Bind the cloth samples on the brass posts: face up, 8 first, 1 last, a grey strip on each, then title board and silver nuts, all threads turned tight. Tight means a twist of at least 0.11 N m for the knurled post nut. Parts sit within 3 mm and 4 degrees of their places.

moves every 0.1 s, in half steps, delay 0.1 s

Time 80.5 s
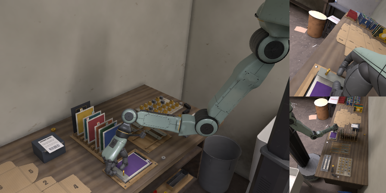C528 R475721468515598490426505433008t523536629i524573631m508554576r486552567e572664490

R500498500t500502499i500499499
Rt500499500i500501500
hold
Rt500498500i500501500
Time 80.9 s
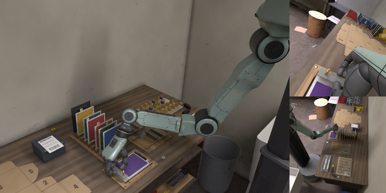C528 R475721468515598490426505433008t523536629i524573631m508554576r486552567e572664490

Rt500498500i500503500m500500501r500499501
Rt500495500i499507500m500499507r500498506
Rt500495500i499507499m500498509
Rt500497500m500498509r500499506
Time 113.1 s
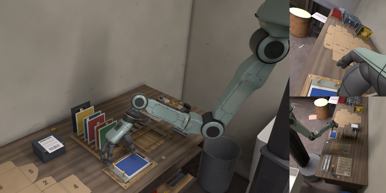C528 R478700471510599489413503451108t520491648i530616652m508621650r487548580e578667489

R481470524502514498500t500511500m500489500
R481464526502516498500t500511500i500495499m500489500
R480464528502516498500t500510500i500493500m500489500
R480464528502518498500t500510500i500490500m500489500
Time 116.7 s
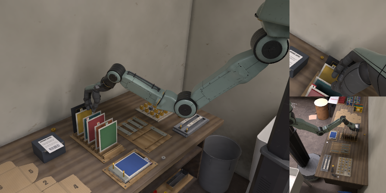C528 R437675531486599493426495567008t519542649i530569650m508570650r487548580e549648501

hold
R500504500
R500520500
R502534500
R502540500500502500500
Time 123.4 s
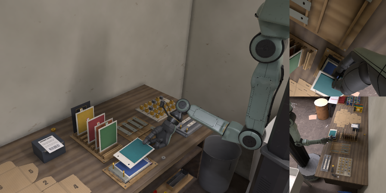C528 R506704499422509437506600507000t519546649i531564651m507566650r487552567e623674482

R495502495500500498500
R488506486501502492500
R482508480501504490500
R480510479501504490500
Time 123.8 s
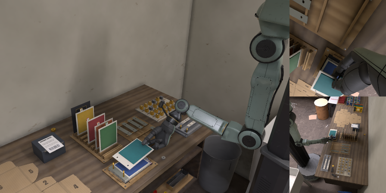C528 R505704497422511438509599507000t519546649i531564651m507566650r487552567e622675483

R486510484501502492500
R493510493500500496500
R498508500
R500506500
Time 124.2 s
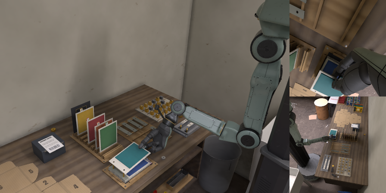C528 R501707494422516439514599508000t519546649i531564651m507566650r487552567e621675484

R500506500
R500508500
R500508500
R500510498
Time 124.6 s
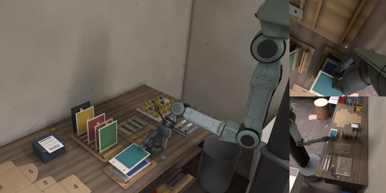C528 R501709494422516439514599507000t519546649i531564651m507566650r487552567e620675484

R500510500
R500510502
R500508502500500498500
R500506500502500496500
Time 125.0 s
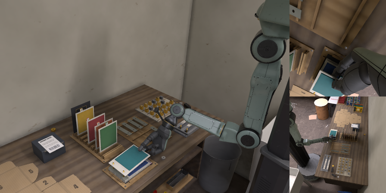C528 R501710494422516439514599507000t519546649i531564651m507566650r487552567e621675484

R500502498507500495500
R498500498509500493500
R498500498509500493500
R498502498507500493500
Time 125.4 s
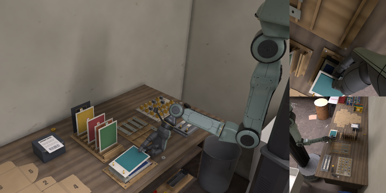C528 R501712494423521440518598511000t519546649i531564651m507566650r487552567e620675485

hold
R500500500502500498500
R500500500
hold
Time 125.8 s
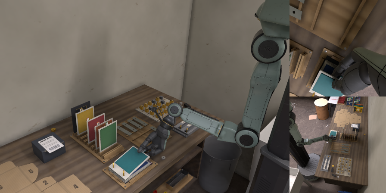C528 R501712494424526441522596515000t519546649i531564651m507566650r487552567e619675485

Rt503519493m500492496
R500500500502500498500t502509497i499495498m500496498
R500500500507500493500t500499500i500501500m499500500
R498498498514500488500m500501500
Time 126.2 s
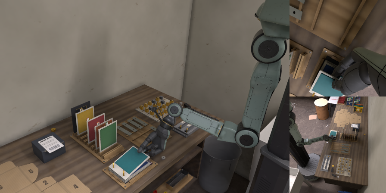C528 R501712493424527441522596516000t519546649i531564651m508566650r487552567e619675485

R497496496523500481500i500501500m500501500
R495496495527500477500t500499500m500501500
R495496495527500475500i500501500m500501500
R498496500527500473500t500495500i500505500m500505500r500499501
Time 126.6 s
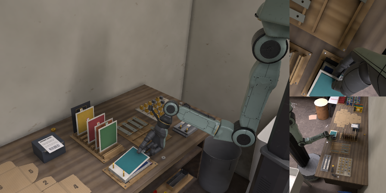C528 R501712493428543445533590528004t518544649i531566651m507567650r487552567e614675487

R505494507527500475500t501491499i500512499m500508499r500498506
R514490516527496477500t501489500i500512498m501511500
R523488525524492481500t501491500i499513498m501510500r500499507
R527490527520484484500t500496500i500505500r500499506
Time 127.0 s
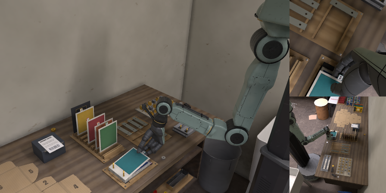C528 R502712495440568458550573547021t519536648i531576650m507576650r487550572e606674488

R525490525518474488500r500499506
R523490523515468490500i500498501
R524492521513468490500m500499500
R520494517511472491500
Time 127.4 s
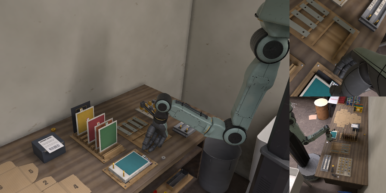C528 R509710501455579459546560565031t519532648i531582650m508582650r487548579e604674488

R515496512509480495500
R507498507506490499500
R502500502502496498500
R500500500
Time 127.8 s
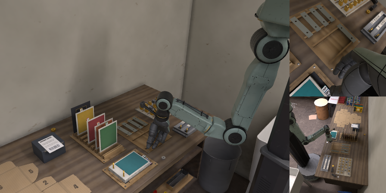C528 R512709504465584458538554575030t519532648i530581650m508581650r487549580e605674488

R500500500500500500500
hold
Rt500498501i500503501m500499499
Rt500488503i498515503m499489493
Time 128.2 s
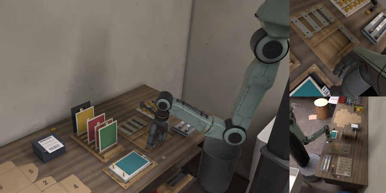C528 R513710504465584458538554576030t519532648i530581650m508581650r487549580e604674488

Rt500472502i494530502m498475471
Rt501466500i495536499m499474453
Rt501467496i492529495m500486457
Ri495516496m501497472
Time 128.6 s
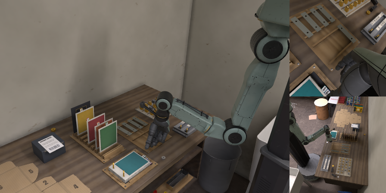C528 R513710504465584458538554575057t519507651i526609653m506556620r487549580e604674488

Ri495506498m501500486
Rt500497499
Rt500502501i499500500
R500500504500496500500t500509501i500496501
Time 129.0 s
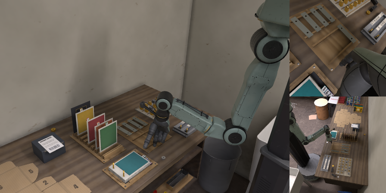C528 R513710504465584458538554575083t520487647i520625648m507553591r487549580e604674488

R501500512498488500500t500512501i500493501
R503500525494474497500t500513500i500490501
R504500537492462497500t500511500i500490500
R503500543492456497500t500510500i500490500
